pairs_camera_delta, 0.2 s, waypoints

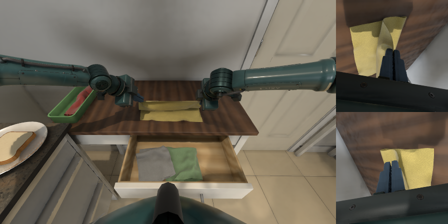R 149 -45 576, 0 19 98, 0 98 -19, 2. L -121 -57 581, 41 22 88, 0 -97 24, 2. Base. Head 0 42. Camera 1280, 0 -74 -67

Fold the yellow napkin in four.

R: position x=+0 y=+13 z=-1 rotation rx=+2.8 ry=+0.0 rz=+0.0 grip=+1 | L: position x=+0 y=+14 z=+0 rotation rx=+2.2 ry=-0.5 rz=+0.2 grip=+1 | base forward=+0 left=+0 turn_left=+0.0
